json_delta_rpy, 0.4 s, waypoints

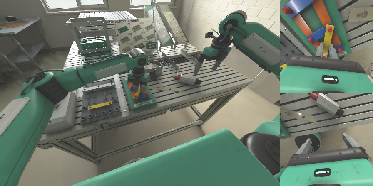R 449 -491 181, 0 -1 -100, 0 -100 1, 110. L 532 -145 54, -1 0 -100, -62 -79 1, 21. Camera 130 -27 482, 65 -20 -74, -30 -95 0

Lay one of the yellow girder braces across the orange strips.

{"right": {"position": {"x": -0.1, "y": 0.0, "z": 0.0}}, "left": {"position": {"x": -0.2, "y": -0.2, "z": -2.1}, "grip": 0.00}}
